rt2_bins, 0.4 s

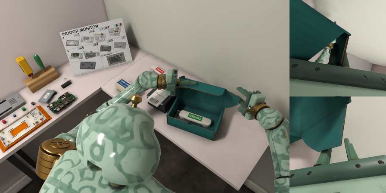R 729 -158 164, 68 70 -23, 30 3 95, 34. L 646 24 225, 37 -93 -8, 22 1 98, 2. Base. Camera 2 -180 891, 55 40 -74, 49 -86 -11

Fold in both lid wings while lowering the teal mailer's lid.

0 79 137 124 129 134 127 176 128 128 128 128 128 128 255 128 128 128
